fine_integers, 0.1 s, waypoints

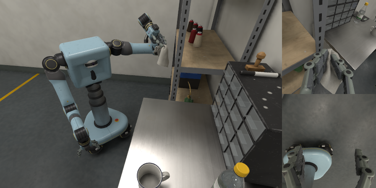R 488 -241 568, -15 0 -99, 0 -100 0, 104. L 458 390 1143, 85 3 -52, 10 -99 10, 7. Camera 1152 -232 1482, -66 42 -62, 56 83 -3
48796,-24101,56812,-31296,20,2309,10400,45750,39017,114272,26940,2084,15189,744

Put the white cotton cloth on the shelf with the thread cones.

48821,-24116,56816,-31323,17,2224,10400,45082,44183,116725,27087,2340,15252,449
